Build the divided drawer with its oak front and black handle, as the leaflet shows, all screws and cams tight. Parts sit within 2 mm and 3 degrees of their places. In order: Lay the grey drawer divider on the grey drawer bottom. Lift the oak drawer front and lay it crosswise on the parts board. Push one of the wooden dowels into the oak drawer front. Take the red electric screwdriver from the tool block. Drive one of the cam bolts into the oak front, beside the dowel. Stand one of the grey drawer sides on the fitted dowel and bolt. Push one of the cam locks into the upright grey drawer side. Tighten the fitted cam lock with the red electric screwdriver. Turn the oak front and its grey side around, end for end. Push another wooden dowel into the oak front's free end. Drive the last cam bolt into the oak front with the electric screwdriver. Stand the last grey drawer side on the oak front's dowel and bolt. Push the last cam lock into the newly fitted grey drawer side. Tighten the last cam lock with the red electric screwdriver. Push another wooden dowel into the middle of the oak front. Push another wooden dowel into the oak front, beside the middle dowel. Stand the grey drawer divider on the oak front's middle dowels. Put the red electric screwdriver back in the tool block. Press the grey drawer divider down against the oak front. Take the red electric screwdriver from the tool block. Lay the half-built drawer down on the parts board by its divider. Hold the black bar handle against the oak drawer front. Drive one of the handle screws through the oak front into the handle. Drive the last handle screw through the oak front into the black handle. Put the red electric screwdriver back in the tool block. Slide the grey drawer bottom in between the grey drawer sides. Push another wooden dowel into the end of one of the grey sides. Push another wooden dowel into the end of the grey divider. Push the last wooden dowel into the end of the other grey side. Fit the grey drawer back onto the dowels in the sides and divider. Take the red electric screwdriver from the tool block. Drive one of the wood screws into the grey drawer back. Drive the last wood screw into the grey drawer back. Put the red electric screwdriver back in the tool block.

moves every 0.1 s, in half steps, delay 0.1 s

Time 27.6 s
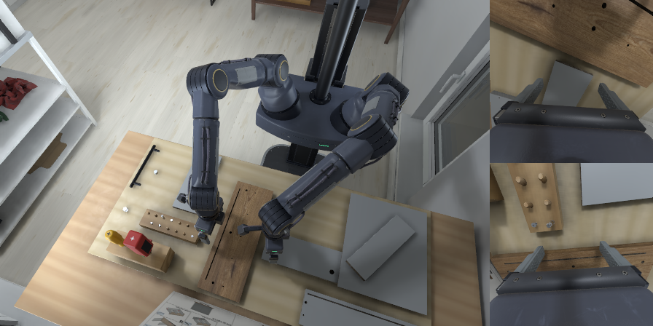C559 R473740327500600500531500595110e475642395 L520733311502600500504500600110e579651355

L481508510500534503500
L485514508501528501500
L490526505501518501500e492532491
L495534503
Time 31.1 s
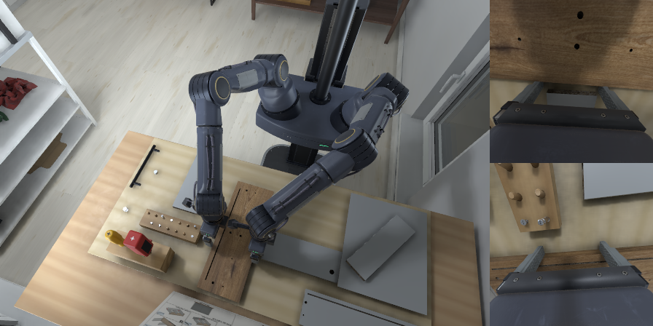C559 R475747326498600500531500595110e477646393 L512747313502600500531499595110e573663355

L489480509
R520490496 L488488508
hold
hold
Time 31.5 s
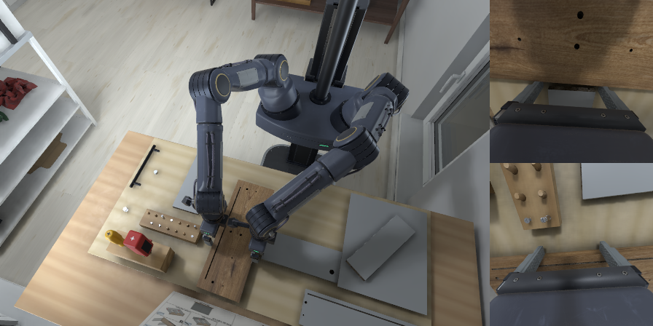C559 R475744326498600500531500595110e477644393 L512745313502600500532499595110e573661355

hold
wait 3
R520470496 L488470508
R520448496 L488448508
R518434498 L488432508
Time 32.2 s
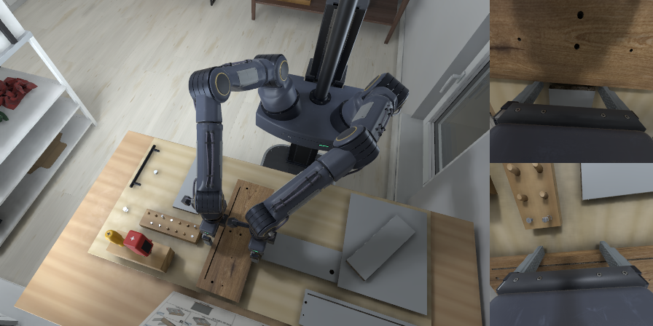C559 R475742326498600501532500595110e477643394 L512742313502600500532499595110e573661355

R521438500 L489436509
R526444504498504496500 L492442509499504504500
R530454511498510496500 L495454509500510503500
R538468523498518496500 L499466513502518504500
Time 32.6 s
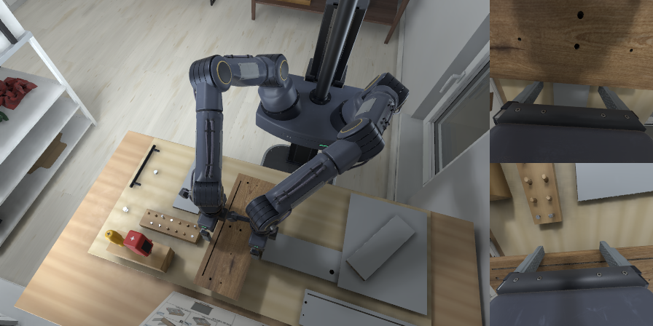C559 R476731327499600500534500594110e478638397 L513731313502600499534500594110e575655356

R546478533498526496500 L502478515502526504500
R553486539497532497500 L507486517502532504500
R558488541497534497500 L505490518502534504500
R558492541497536497500e512470519 L505492521502536504500
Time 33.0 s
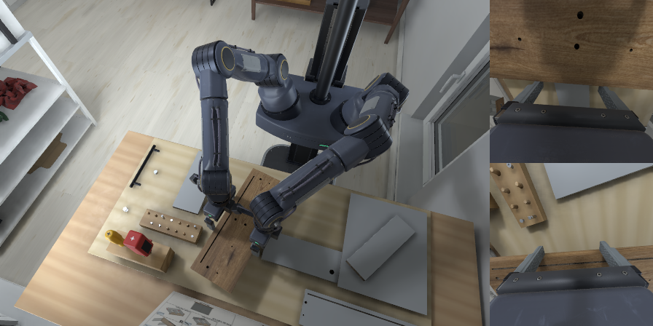C559 R482728335498600501551500586110e480630402 L516728314503600499551500586110e578651356

R559492539497536497500 L504494522502536504500
R557492538497536497500 L503494524503536503500
R557490535496536496500 L503494524503536503500
R559492533496536496500 L501494525504536504500
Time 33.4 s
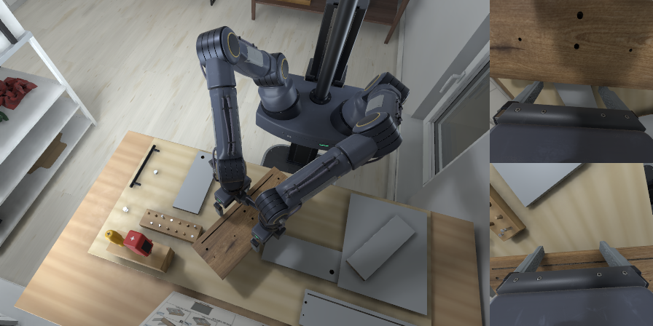C559 R491728344498600502571500570110e484624406 L518728315502600498571500570110e582648355

R558490531497536497500 L502496528504536504500
R560492535497536497500 L503496532503536503500
R560492535494536498500 L502496537503536503500
R562490536494536498500 L502494542504538501500
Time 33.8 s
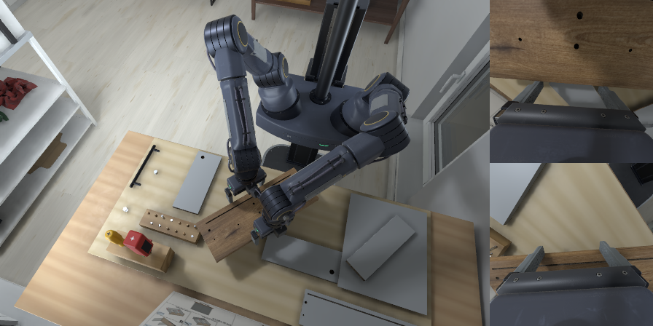C559 R501728353499600502587500550110e489618409 L521728318501600498587500550110e586646354

R562490536496536499500 L504496544504536501500e518494498
R560492535496536499500 L504496549504536501500e520492499
R562492536496536499500 L504496552504536501500e518488500
R560490535494536498500 L505496555503536500500e514486502
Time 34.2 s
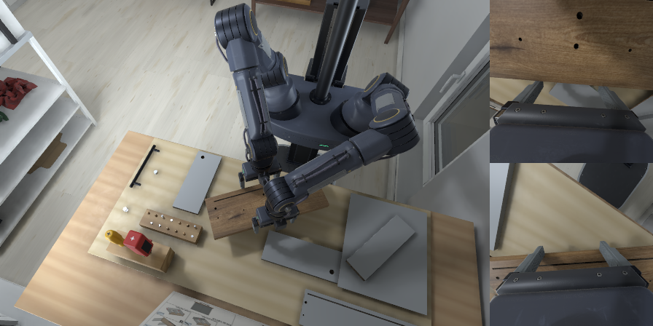C559 R513728363499600502597500526110e495614413 L523728324501600498597500526110e590643354

R560492535494536498500 L506496556503538500500
R559492533494536500500 L508496558506536500500
R557492529494536500500 L509496559506536500500
R560492529496538499500 L511498560504538498500
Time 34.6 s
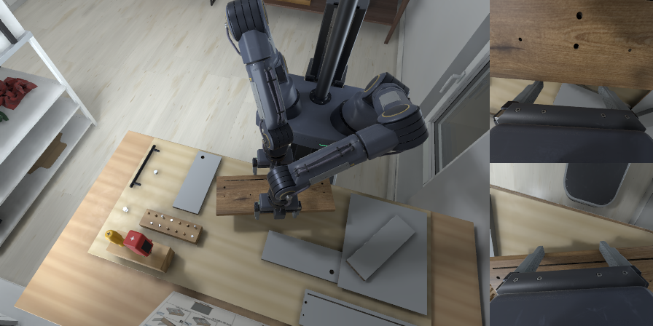C559 R525728372499600502600501501110e502610416 L524728332500600498600500501110e594640355

R555494528496536499500 L511498560504536498500
R549500523494532500500 L510504557504532498500
R541510517494528500500 L510514552504528498500
R527522505496520499500 L508526539504520498500
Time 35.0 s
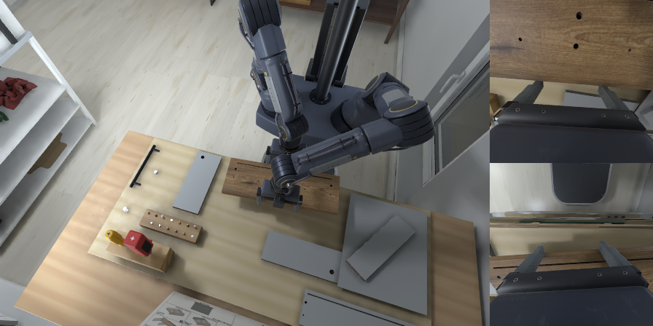C559 R536729380499600502597501477110e510607418 L526729340500600498597500477110e596637355

R515532498496512499500 L506538529504512498500
R507542493 L504548522504506498500
R501548490 L504552520
R499548489 L504552517
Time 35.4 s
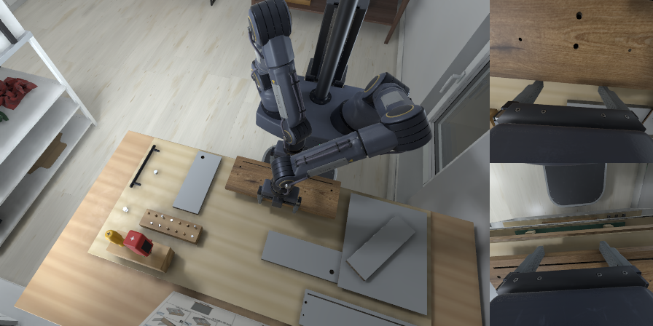C559 R539737382500600502596501471110e516609412 L527737343499600498596500471110e595640354

R499546489 L504550517
R499534489 L504538517
R499522489 L504526517
R499508489 L505512515
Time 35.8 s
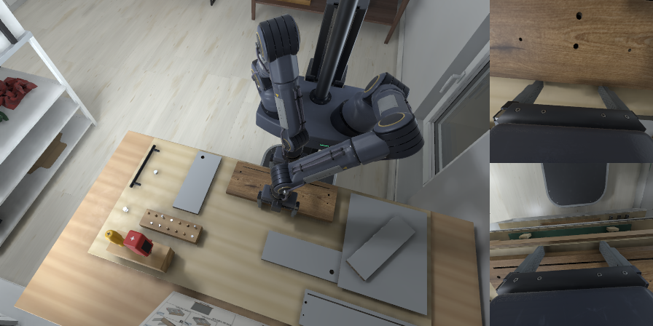C559 R539747382500600502596500471110e521615403 L527747343499600498596500471110e593645352

hold
hold
R501500496 L502502507
R504498504 L500502500
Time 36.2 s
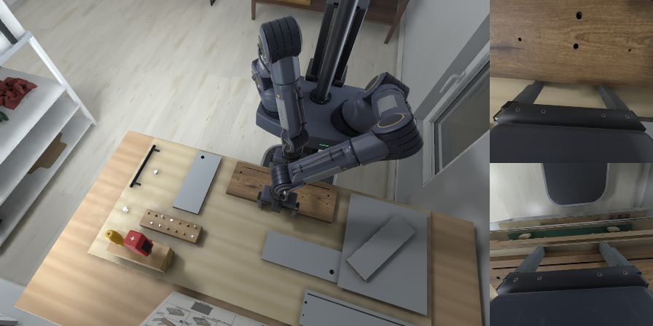C559 R539747382500600501596501471110e522615403 L527747343499600498596500471110e592645352

R506492511 L498494493
R505482515 L498482487
R504468514 L498466490
R502460507 L498458496
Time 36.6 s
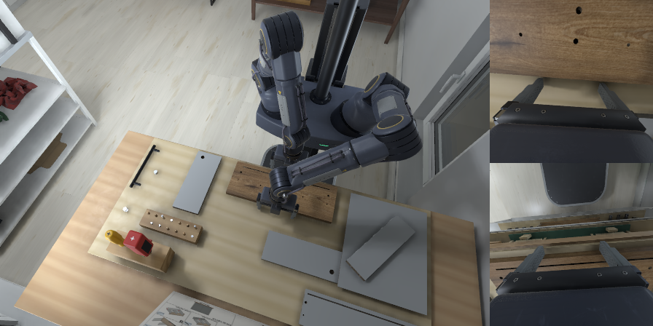C559 R540745383500600500595500470110e523614405 L526745341500600500595500470110e592646352

R500466506 L500464500
R500476503 L500476500
R500488503 L501488501
hold
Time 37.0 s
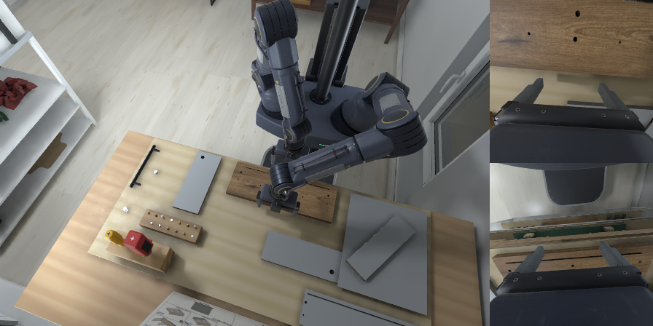C559 R540739384500600500595500470110e519610411 L526739341500600499595500470110e594643353

R501498501
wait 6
L499486501
L499470501
L501446501
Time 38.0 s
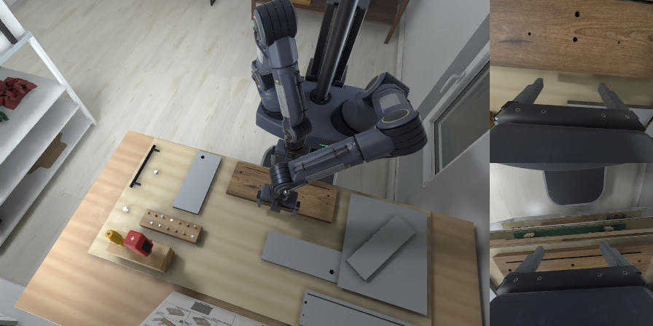C559 R540739384500600500595500470110e519610411 L526738341500600500595500470110e594643353

L501432501
L500440503
L500458503
L501478501
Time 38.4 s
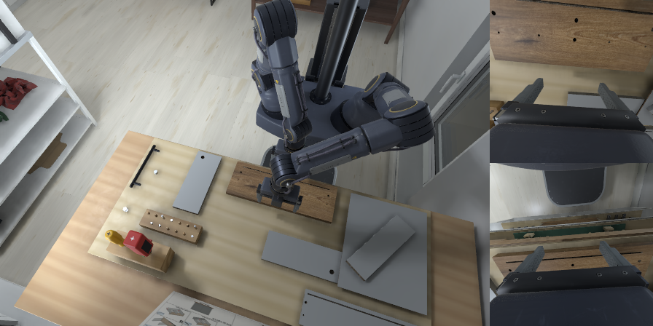C559 R540739384500600500595500470110e519610411 L526727341500600499595500470110e597637356

hold
hold
hold
B500497500
B500489500
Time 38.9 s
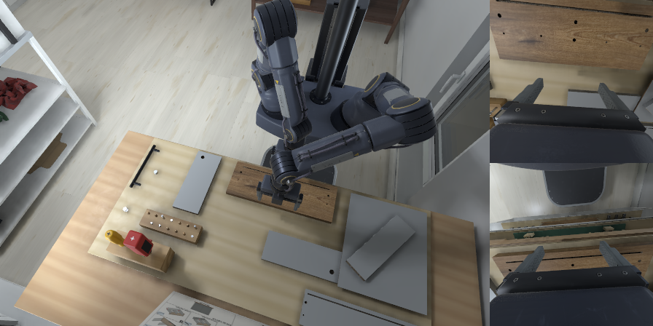C559 R540739384500600500595500470110e519610411 L526724341500600500595500470110e597636356

B500477500
B500465500
B500455500
B500446500
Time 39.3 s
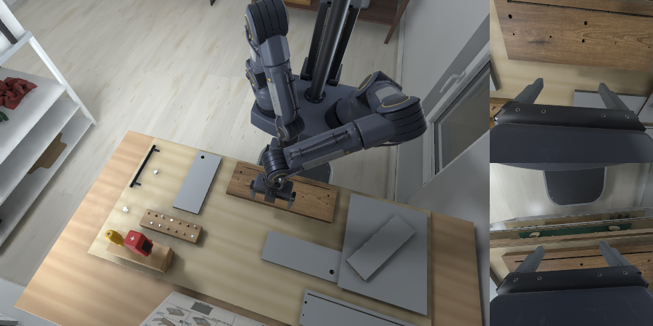C559 R532739386500600500595500470110e511610414 L518724343500600500595500470110e589636359

B500439500
B499434500
B499431500
B500430500
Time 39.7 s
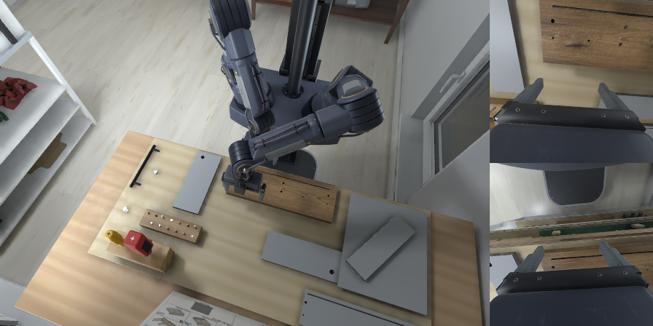C559 R509739394500600500595500470110e488610421 L495724351500600500595500470110e566636366

B500435500
B500438500
B500446500
B500455500
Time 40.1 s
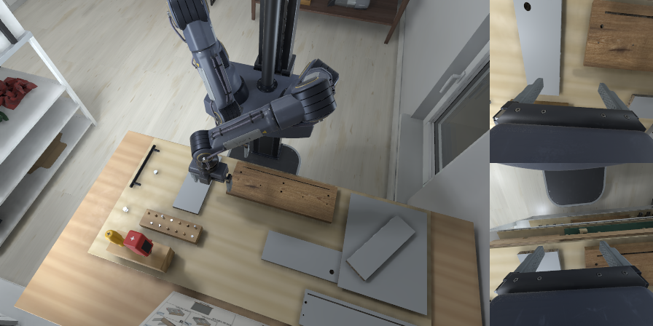C559 R483739402500600500595500470110e462610430 L469724359500600500595500470110e540636374

B499466500
B499478500
B500490500
hold
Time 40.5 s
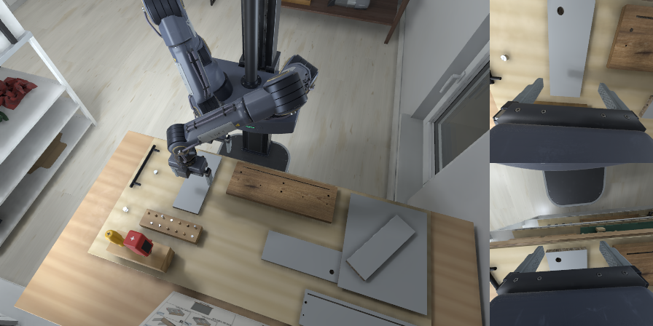C559 R468739407500600500595500470110e448610434 L454724364501600499595499470110e526636379

hold
hold
hold
hold
